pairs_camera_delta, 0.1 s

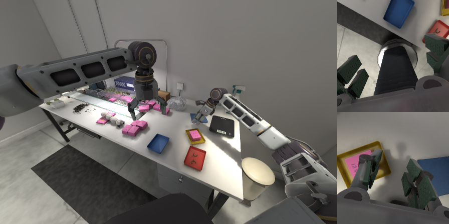R 201 54 785, -37 68 64, 41 -49 77, 51. L -84 10 484, 0 83 56, 94 -19 27, 112. Camera 1351, 0 -83 -56

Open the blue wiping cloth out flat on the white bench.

R: position x=+3 y=-8 z=+13 rotation rx=-0.9 ry=+7.9 rz=+3.5 grip=-5 | L: position x=+0 y=+0 z=+0 rotation rx=-0.1 ry=+0.0 rz=+0.0
